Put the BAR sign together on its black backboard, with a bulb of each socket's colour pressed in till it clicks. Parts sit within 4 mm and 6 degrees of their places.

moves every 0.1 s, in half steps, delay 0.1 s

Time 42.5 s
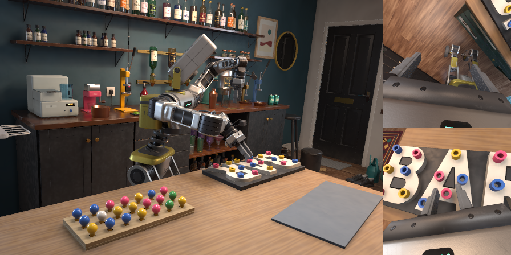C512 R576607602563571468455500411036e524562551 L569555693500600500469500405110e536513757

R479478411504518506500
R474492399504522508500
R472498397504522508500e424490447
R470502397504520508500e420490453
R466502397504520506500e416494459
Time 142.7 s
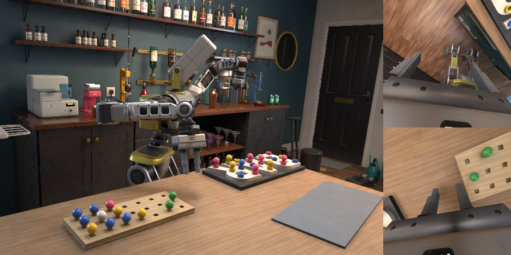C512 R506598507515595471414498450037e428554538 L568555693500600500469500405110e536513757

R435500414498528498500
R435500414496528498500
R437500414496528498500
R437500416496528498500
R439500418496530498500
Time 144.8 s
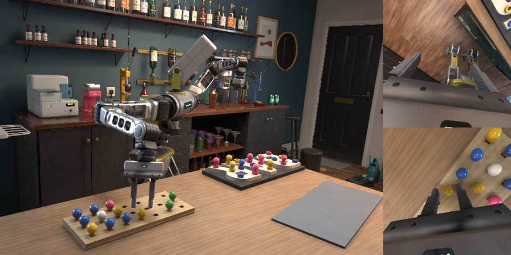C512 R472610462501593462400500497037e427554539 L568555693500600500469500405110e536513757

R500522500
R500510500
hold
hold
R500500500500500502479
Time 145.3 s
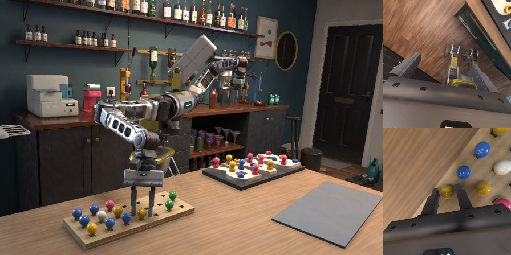C512 R472616462501593462400500497037e427554539 L568555693500600500469500405110e536513757

hold
hold
R498500500
R498498500
R500484500
R502468500
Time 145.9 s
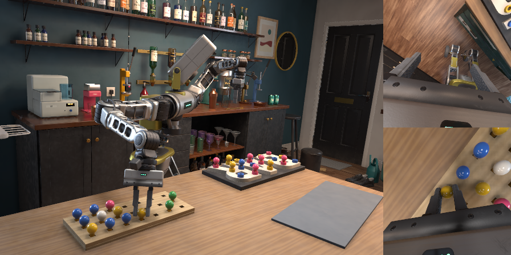C512 R472615462501593462400500497024e428554539 L568555693500600500469500405110e536513757

R502446504e494502504
R506430510e494502504
R521430531500496500500e490502506
R540440553500490500500
R551460566500480500500
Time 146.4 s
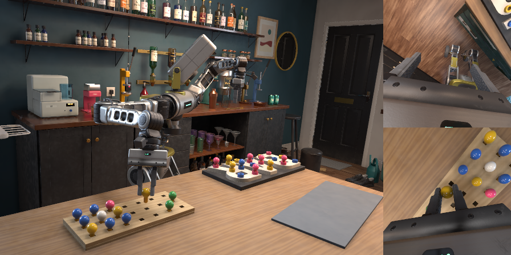C512 R476599467502592462400500495024e426554540 L568555693500600500469500405110e536513757

R557480572502470500500
R563494580502468500500
R565500586502472500500
R567502590502472500500e498506500
R569502589500472500500e508508494
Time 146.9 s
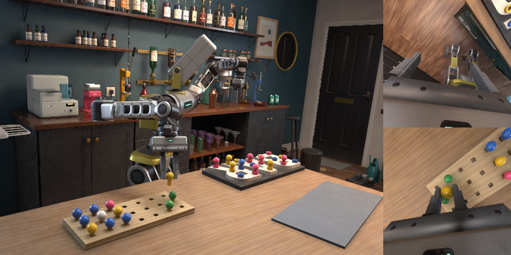C512 R492595488511593464405499470024e423553542 L568555693500600500469500405110e536513757

R569500589500472500500e514502489
R567500590502472500500e519502485
R567500590502472498500e529506481
R567500590502474498500
R567500590500474500500
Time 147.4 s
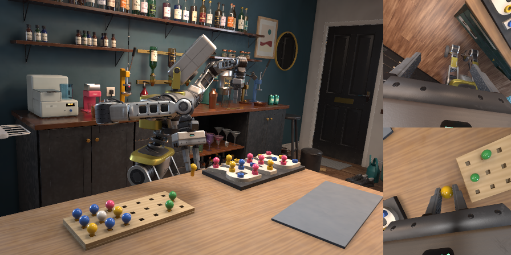C512 R511595513520593468416500446024e428555539 L568555693500600500469500405110e536513757

R567502590500472500500
R567502590502472500500
R567500590502472500500
R567500590500472500500
R567500590500472500500
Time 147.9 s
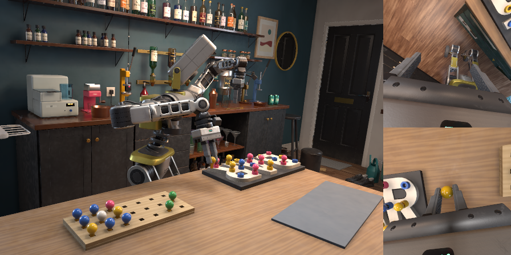C512 R529595537527593475433500426024e444555531 L568555693500600500469500405110e536513757

R567500590500472500500
R568500592500474500500e604502488 Le500500502
R568500592502474500500
R565500590502472500500
R565500590500472500500
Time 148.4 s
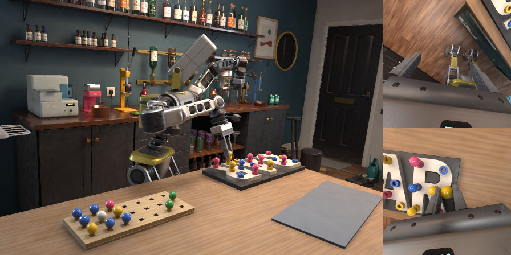C512 R547595562533593483454500411024e472557526 L568555693500600500469500405110e536513757

R568500592500472498500
R568500592500472498500
R565500590500472500500e597496536
R565500590500472500500
R566498592502472498500
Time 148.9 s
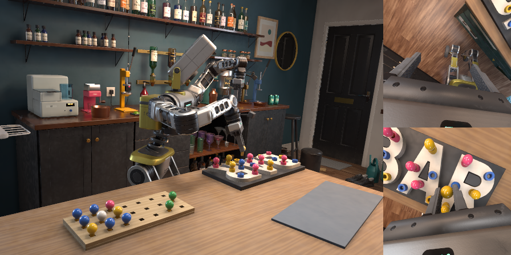C512 R567595589536593492481499402024e506557536 L568555693500600500469500405110e536513757

R566500592502472498500
R565500590500474500500
R566500592500472500500
R563500590500470498500
R555504578502470498500
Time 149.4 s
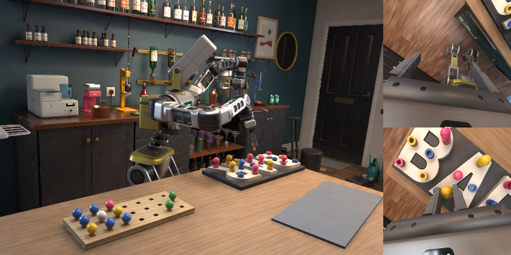C512 R583595612537593501505499400024e523557550 L569555693500600500469500405110e536513757

R547508566502472498500
R540522555500482500500
R532534543500494500500
R519536525
R506530508
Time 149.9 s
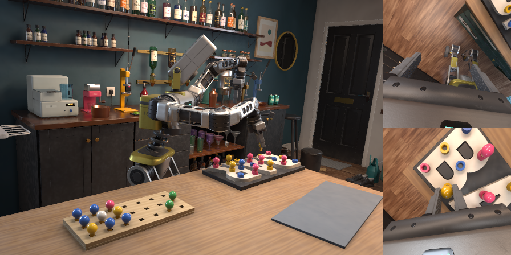C512 R595601628536593508521500402024e533560564 L569555693500600500469500405110e536513757

R500518500
hold
hold
hold
R500504500
R500510500
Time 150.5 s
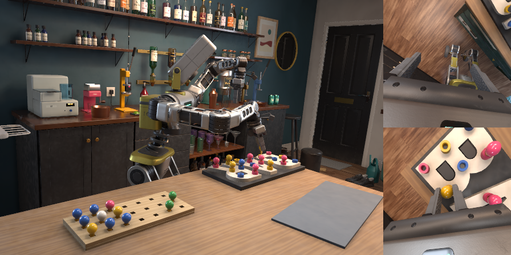C512 R595604628536593508521500402024e534562565 L568555693500600500469500405110e536513757

R500514500
R500514500
R500516500
R500520500
R500528500
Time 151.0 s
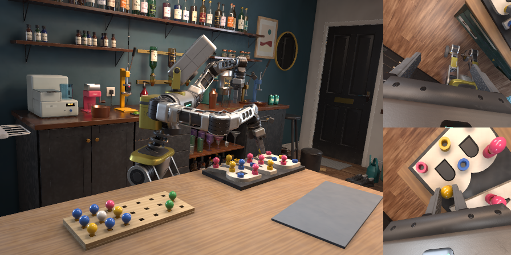C512 R595608628536593508521500402024e533564565 L568555693500600500469500405110e536513757

R500534500
R498546500
R498550500
R498532500
R498514500
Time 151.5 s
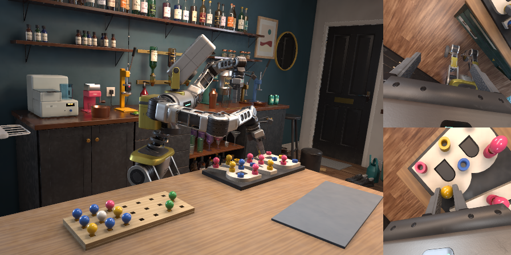C512 R595609628540591508521500402025e533565564 L568555693501600500469500405110e536513757

R498510500
hold
R500508500
hold
R500500500500500500500
hold
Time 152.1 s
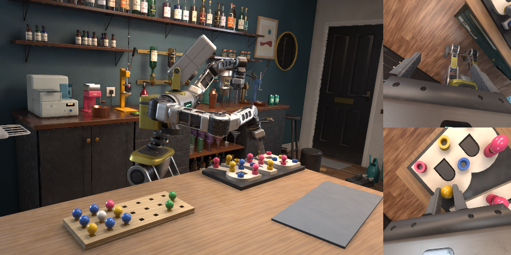C512 R595609628537592508521500402024e533565565 L568555693500600500469500405110e536513757

hold
hold
R502500500500500500512
hold
hold
hold
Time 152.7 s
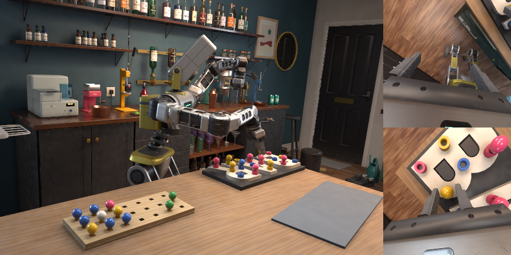C512 R595609628537592508521500402036e533565565 L568555693500600500469500405110e536513757

hold
R498488500500500502500
R496474498
R487462482
R477456461500504500500
R464464437500516500500
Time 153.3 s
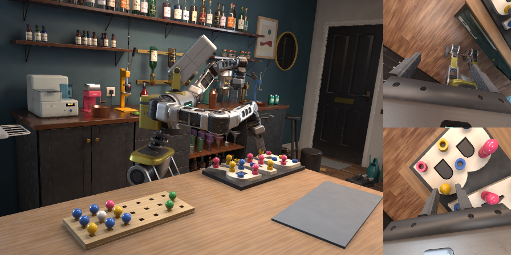C512 R592602624537593507520500402036e531561561 L569555693500600500469500405110e536513757

R455480424500528500500
R449494414500532500500
R444498408500530502500
R442500404500530502500
R442502404500530500500
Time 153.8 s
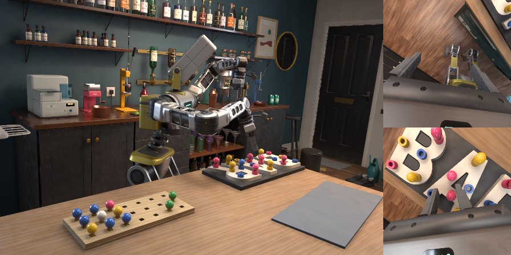C512 R580599603538593499495500400036e520560547 L568555693500600500469500405110e536513757

R440502406500528500500
R438500408498528502500
R437500410498530502500
R435502410500530502500
R433502410500528500500
